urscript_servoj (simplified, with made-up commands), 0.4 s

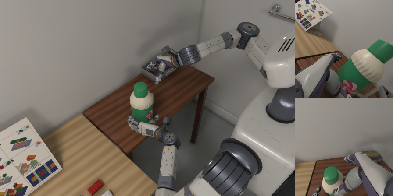R joints 97 34 -88 114 51 -77 124, 586 -26 314, 27 51 -82, 89 -47 0, 95, tips 15 -9 124, 21 102 126, 4 102 126, -13 102 122, -28 101 104. L joints 16 24 -53 107 -45 -59 154, 574 57 99, 77 -58 -25, -61 -79 -2, 96, tips 16 26 114, 21 -120 115, 4 -121 116, -12 -120 113, -28 -117 93. Torso joints 669. Base. Camera 7 562 1010, 51 -48 -72, -71 -71 -3
right: servoj([1.6906, 0.5935, -1.5345, 1.9846, 0.8866, -1.3509, 2.1639])
right: rq_move(2)
right: set_thumb([0.015, -0.009, 0.124])
right: set_index([0.021, 0.102, 0.126])
right: set_middle([0.004, 0.102, 0.126])
right: set_ring([-0.013, 0.102, 0.122])
right: set_little([-0.028, 0.101, 0.104])
left: servoj([0.2745, 0.4115, -0.9165, 1.8759, -0.7922, -1.0238, 2.6903])
left: rq_move(0)
left: set_thumb([0.016, 0.026, 0.114])
left: set_index([0.021, -0.120, 0.115])
left: set_middle([0.004, -0.121, 0.116])
left: set_ring([-0.012, -0.120, 0.113])
left: set_little([-0.028, -0.117, 0.093])
set_torso([0.669])
set_base([0.000, 0.000, 0.0000])

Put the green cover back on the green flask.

right: servoj([1.7356, 0.7254, -1.5088, 2.1059, 0.9572, -1.3673, 2.1375])
right: set_index([0.021, 0.102, 0.125])
right: set_ring([-0.013, 0.102, 0.121])
right: set_little([-0.028, 0.101, 0.105])
left: servoj([0.1919, 0.5444, -0.8844, 2.1270, -0.7405, -1.1072, 2.6244])
left: set_thumb([0.016, 0.026, 0.115])
left: set_index([0.022, -0.120, 0.115])
left: set_little([-0.028, -0.117, 0.092])
set_base([0.000, 0.000, -0.0001])
